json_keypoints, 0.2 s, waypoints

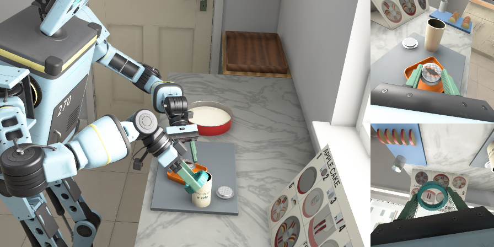R 587 -296 245, 72 -6 -69, -26 90 -35, 68. L 496 25 76, 38 -73 -57, -89 -46 0, 47. Camera 775 -1301 1045, -18 84 -52, 97 23 3
{"right": {"points": [499.8, -288.2, 327.7, 597.9, -335.4, 260.7, 575.4, -256.1, 229.7]}, "left": {"points": [450.1, 112.2, 145.3, 466.4, 9.8, 76.4, 525.4, 40.7, 76.6]}}

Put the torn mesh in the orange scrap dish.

{"right": {"points": [499.8, -288.1, 327.7, 596.6, -330.6, 258.8, 576.7, -260.7, 231.5]}, "left": {"points": [449.4, 111.6, 145.5, 468.1, 10.1, 76.6, 523.8, 39.9, 76.8]}}
